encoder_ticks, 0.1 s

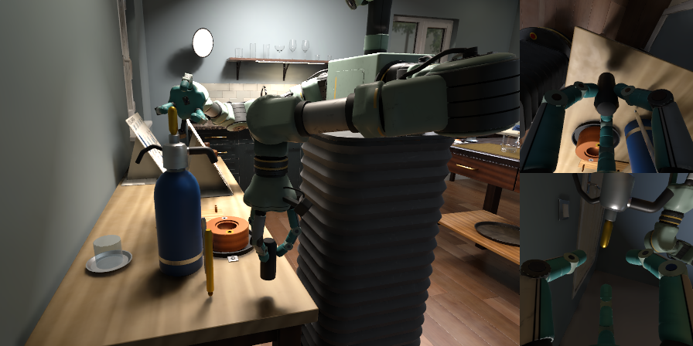R joints 68 24 -61 90 -70 36 51, 576 105 353, 16 99 -4, -94 16 29, 59, tips 0 -38 146, 33 19 147, -33 19 147. L joints 88 63 -99 114 -125 96 71, 434 339 98, 0 0 -100, 65 76 0, 24, tips 0 20 146, 17 -10 146, -18 -10 146. Torso joints 433. Base. Camera 587 851 391, -24 -93 -26, -97 25 1
2827,2318,1357,3071,1252,2461,2626,59,0,-38,146,33,19,147,-33,19,147,3051,2767,917,3340,629,3138,2860,24,0,20,146,17,-10,146,-18,-10,146,433,0,0,2048

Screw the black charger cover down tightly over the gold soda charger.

2993,2435,1196,3232,1016,2408,2747,59,0,-37,146,32,18,147,-32,19,147,3125,2771,959,3353,658,3226,2911,9,0,8,140,2,-1,138,-2,-1,137,433,0,0,2048
